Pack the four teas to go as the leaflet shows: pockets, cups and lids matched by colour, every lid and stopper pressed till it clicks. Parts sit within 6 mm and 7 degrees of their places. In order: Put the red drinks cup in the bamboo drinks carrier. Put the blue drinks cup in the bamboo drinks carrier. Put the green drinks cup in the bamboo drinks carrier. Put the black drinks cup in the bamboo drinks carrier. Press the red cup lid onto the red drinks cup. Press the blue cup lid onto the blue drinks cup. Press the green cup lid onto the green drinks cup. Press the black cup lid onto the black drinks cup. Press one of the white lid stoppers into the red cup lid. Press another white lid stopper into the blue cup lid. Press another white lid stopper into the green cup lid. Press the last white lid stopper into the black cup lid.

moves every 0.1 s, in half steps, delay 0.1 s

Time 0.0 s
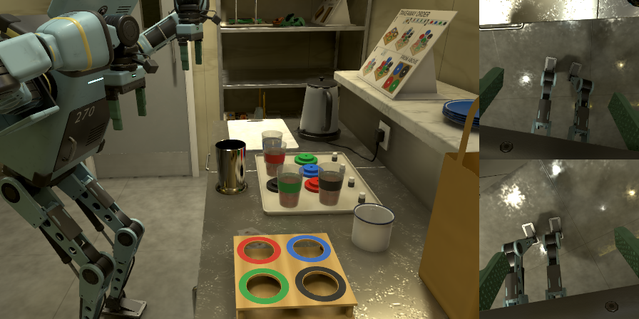C523 R427566471500600500477500403110e384525408 L457546553499600500476500403110e449508627

hold
R500502500 L500502500
Re498494500 Le500494502
R500502500e498486500 L500502500e500486504
Re496480500 Le500480504
Re496478500 Le500478504
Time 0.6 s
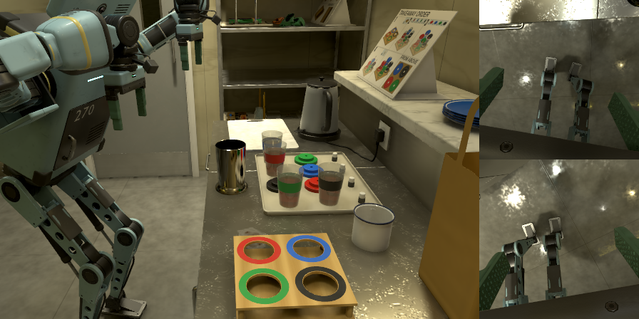C523 R427566471500600500477500403110e384522408 L457546553500600500476500403110e449505627

R500500500e496478500 L502502500e500480504
R500498500e496480500 L502498500e498482504
Re496488500 Le498490502
hold
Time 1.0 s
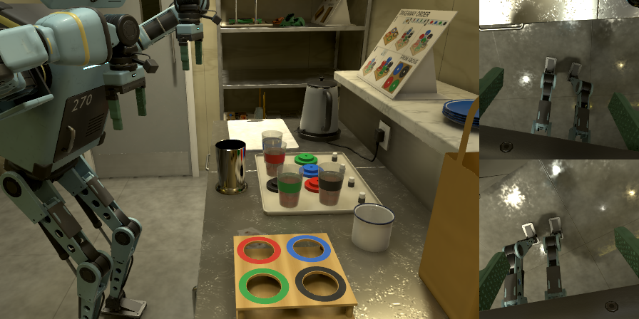C523 R427566471500600500477500403110e383518408 L457546553499600501476500403110e449501628

hold
hold
hold
hold
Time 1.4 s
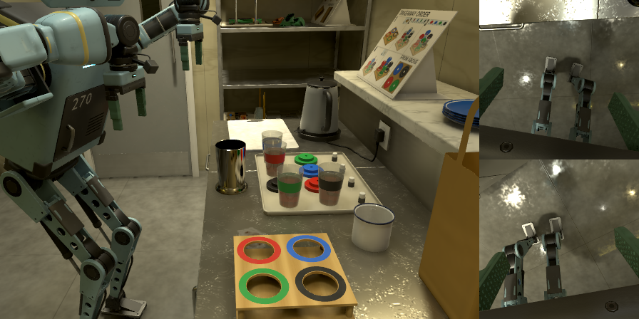C523 R427566471500600500477500403110e383518408 L457546553499600500476500403110e449501628

hold
B502497500
B505494499
B508490498
B510486498
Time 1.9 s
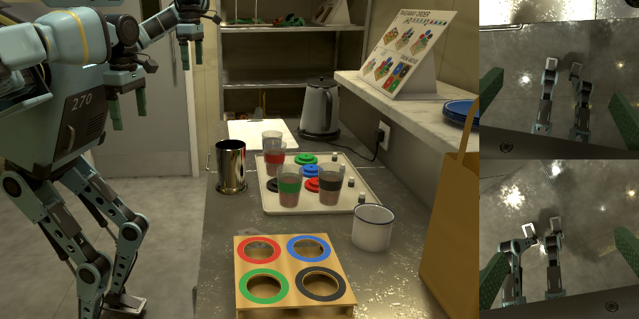C523 R429566468500600500477500403110e384518405 L459546549499600500476500403110e450501625

B512482498
B515479497
B517476497
B519474497
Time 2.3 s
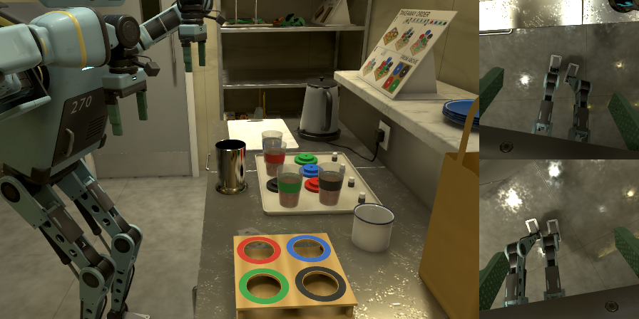C523 R432566456500600500476500403110e387518395 L463546537499600500475500403110e455501614

B521471496
B523469495
B525466495
B526464496
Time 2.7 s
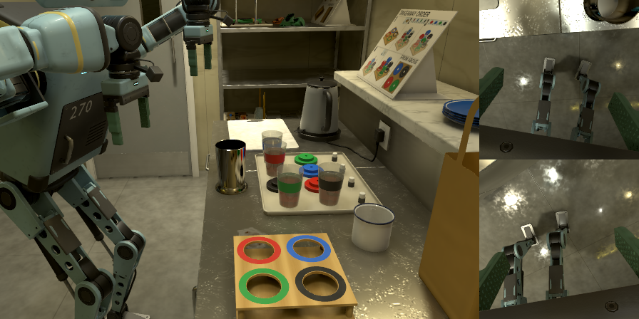C523 R438566439500600500475500403110e391518379 L470546520499600500474500403110e462501598

B527463495
B527463495
B528461495
B529460495
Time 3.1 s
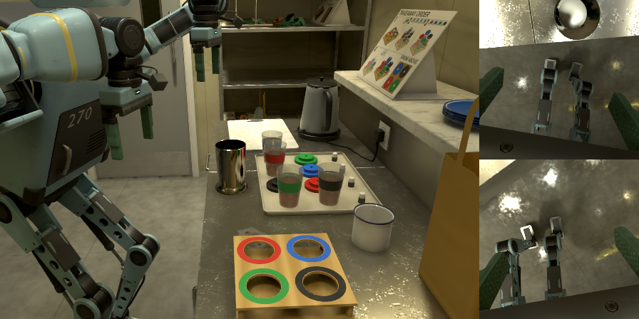C523 R443566422500600500473500404110e396518359 L476546502499600500473500404110e470501577

B529461494
B528462494
B527462495
B526463496
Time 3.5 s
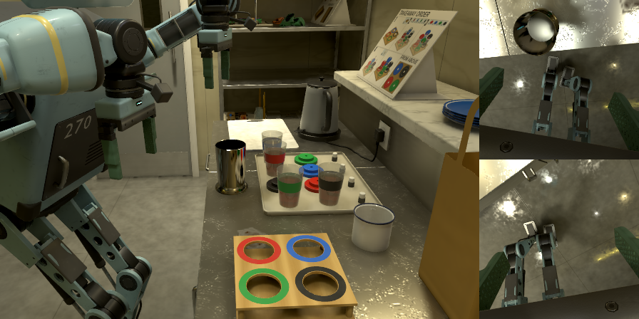C523 R449566401500600500472500404110e401518340 L483546481499600501471500404110e479501556

B526464495
B525466495
B523469496
B521471496
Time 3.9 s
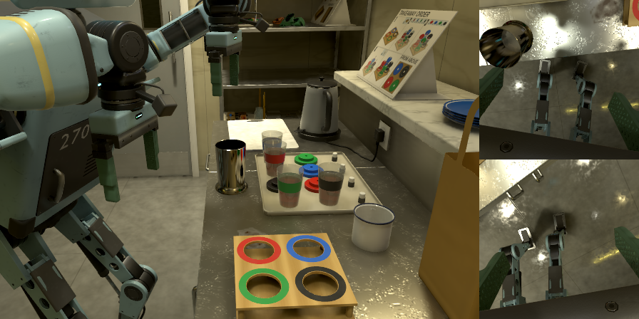C523 R454566382500600500471500404110e405518322 L489546461499600501470500405110e486501537

B519473496
B517476497
B515480498
B513483498
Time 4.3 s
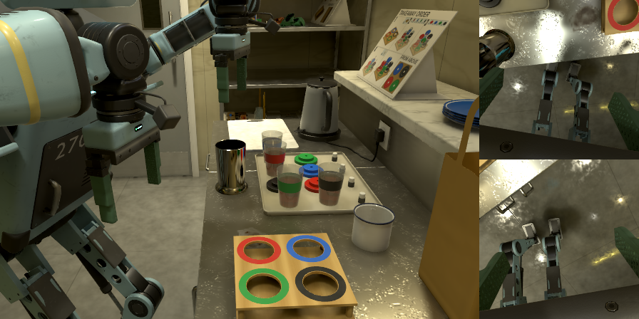C523 R457566369500600501470501405110e408518309 L493546448499600501469500405110e491501524

B510486498
B507490498
B505494499
hold
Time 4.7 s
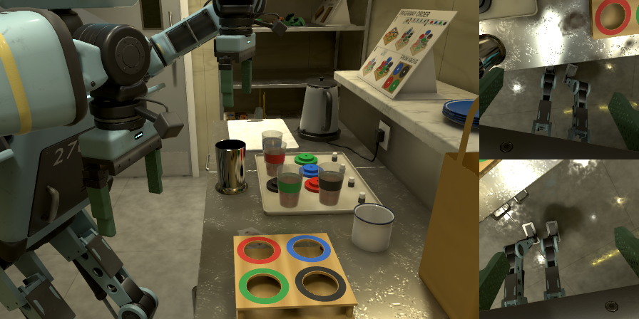C523 R459566363500600501469501405110e409518304 L495546442499600501468500405110e493501518

hold
hold
hold
hold
